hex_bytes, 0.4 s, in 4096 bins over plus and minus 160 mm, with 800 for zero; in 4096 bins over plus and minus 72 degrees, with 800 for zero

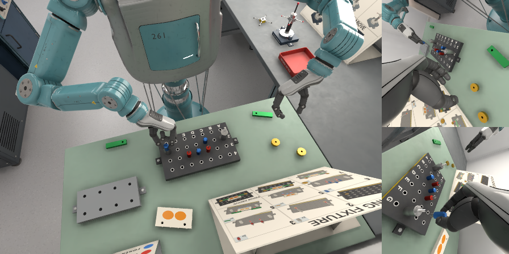R -104 600 284, 2 91 -42, 100 0 5, 3, tips 15 34 124, 16 59 125, 7 44 63. L 288 558 374, 16 91 -39, 99 -13 10, 38, tips 15 -20 125, 23 -74 125, 6 -73 125. Base. Camera 719, -4 86 50, 100 4 0

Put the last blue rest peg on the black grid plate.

A14A908C37F07FD7D9FFF800800800800800800800800800800800800800800800992800800800800800800800800800800800800
